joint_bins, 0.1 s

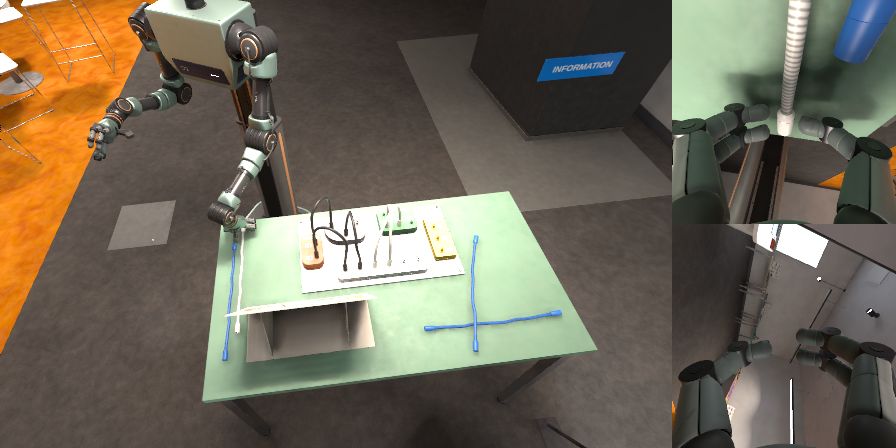R joints -14 11 129 51 -31 -59, 533 -162 421, 90 44 -1, -17 36 92, 23, tips 0 -20 129, 12 19 131, -12 20 131. L joints 12 0 64 7 -99 123, 371 205 7, -40 -12 -91, 52 -84 -12, 27, tips 0 23 130, 12 -21 131, -12 -21 131. Torso joints 887. Base. Camera 1015 990 1188, -55 -30 -78, -43 90 -4

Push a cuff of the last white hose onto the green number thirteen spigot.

128 128 128 128 128 128 46 128 128 128 128 128 128 128 128 128 128 128 128 128 128 128 55 128 128 128 128 128 128 128 128 128 128 128 128 128
